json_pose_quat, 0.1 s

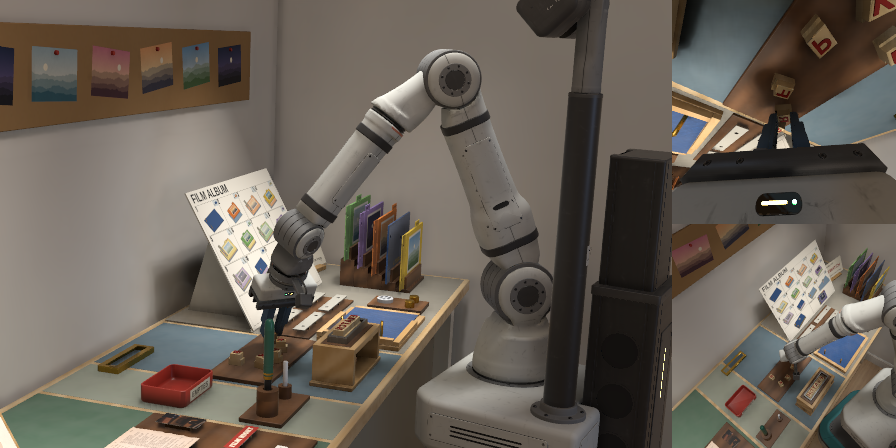R 460 199 38, 38 -22 -90, 51 86 0, 17. Camera -505 1648 581, 49 -85 -19, -86 -51 4
{"arm": {"position": [0.460, 0.199, 0.038], "rotation": [0.217, 0.257, 0.940, -0.059], "gripper": 0.017}}

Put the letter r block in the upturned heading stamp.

{"arm": {"position": [0.460, 0.199, 0.046], "gripper": 0.008}}
